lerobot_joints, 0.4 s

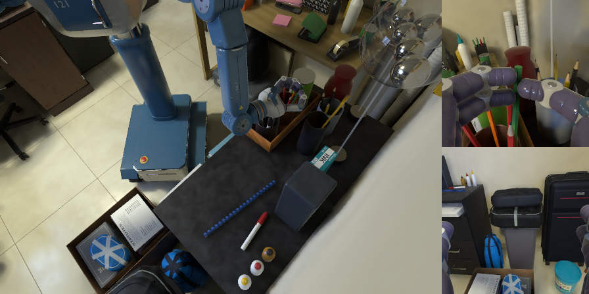R joints 85 55 41 80 -102 -46, 548 -524 178, 63 77 -6, 77 -64 -1, 126, tips 0 -75 146, 12 74 147, -12 74 147. L joints 111 40 86 -101 -97 -123, 365 666 204, -50 87 -4, 85 48 -20, 1, tips 0 11 130, 12 -7 131, -12 -7 131. Torso joints 749. Camera 921 461 831, -50 -6 -87, 0 100 -7
{"right_j1.pos": 85.2, "right_j2.pos": 55.5, "right_j3.pos": 40.8, "right_j4.pos": 79.7, "right_j5.pos": -102.2, "right_j6.pos": -46.0, "right_grip.pos": 100, "right_thumb_x.pos": 0.0, "right_thumb_y.pos": -74.9, "right_thumb_z.pos": 145.6, "right_index_x.pos": 11.5, "right_index_y.pos": 73.6, "right_index_z.pos": 146.7, "right_middle_x.pos": -11.5, "right_middle_y.pos": 73.6, "right_middle_z.pos": 146.7, "left_j1.pos": 111.3, "left_j2.pos": 39.7, "left_j3.pos": 86.4, "left_j4.pos": -101.2, "left_j5.pos": -96.8, "left_j6.pos": -122.9, "left_grip.pos": 0, "left_thumb_x.pos": 0.0, "left_thumb_y.pos": 10.8, "left_thumb_z.pos": 129.7, "left_index_x.pos": 11.5, "left_index_y.pos": -7.0, "left_index_z.pos": 130.6, "left_middle_x.pos": -11.5, "left_middle_y.pos": -6.8, "left_middle_z.pos": 130.6, "t1.pos": 749.0}

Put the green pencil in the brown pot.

{"right_j1.pos": 85.1, "right_j2.pos": 55.5, "right_j3.pos": 40.8, "right_j4.pos": 79.8, "right_j5.pos": -102.3, "right_j6.pos": -46.0, "right_grip.pos": 100, "right_thumb_x.pos": 0.0, "right_thumb_y.pos": -74.9, "right_thumb_z.pos": 145.6, "right_index_x.pos": 11.5, "right_index_y.pos": 73.6, "right_index_z.pos": 146.8, "right_middle_x.pos": -11.5, "right_middle_y.pos": 73.6, "right_middle_z.pos": 146.8, "left_j1.pos": 110.4, "left_j2.pos": 39.3, "left_j3.pos": 85.9, "left_j4.pos": -100.8, "left_j5.pos": -95.9, "left_j6.pos": -123.1, "left_grip.pos": 0, "left_thumb_x.pos": 0.0, "left_thumb_y.pos": 8.7, "left_thumb_z.pos": 128.6, "left_index_x.pos": 11.5, "left_index_y.pos": -4.9, "left_index_z.pos": 129.5, "left_middle_x.pos": -11.5, "left_middle_y.pos": -3.3, "left_middle_z.pos": 128.2, "t1.pos": 749.0}
